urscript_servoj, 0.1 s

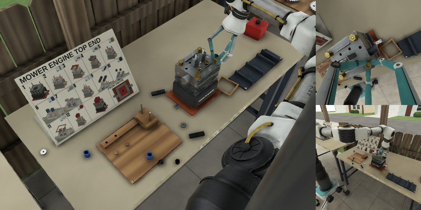R joints 54 95 -57 80 107 -82 141, 390 -723 202, 15 20 -97, -90 -37 -21, 14, tips 0 -14 199, 11 6 199, -12 6 199. Torso joints 395. Base. Camera 8 103 1024, 40 -48 -79, -77 -64 0
servoj([0.9503, 1.6638, -1.0012, 1.3888, 1.8642, -1.4227, 2.4561])
rq_move(235)
set_thumb([0.000, -0.014, 0.199])
set_index([0.011, 0.006, 0.199])
set_middle([-0.012, 0.006, 0.199])
set_torso([0.395])
set_base([0.000, 0.000, 0.0000])

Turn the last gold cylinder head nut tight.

servoj([0.9299, 1.6646, -0.9855, 1.3871, 1.8690, -1.4187, 2.9306])
rq_move(255)
set_thumb([0.000, -0.012, 0.198])
set_index([0.008, 0.004, 0.198])
set_middle([-0.009, 0.004, 0.198])
set_base([0.000, 0.000, 0.0001])
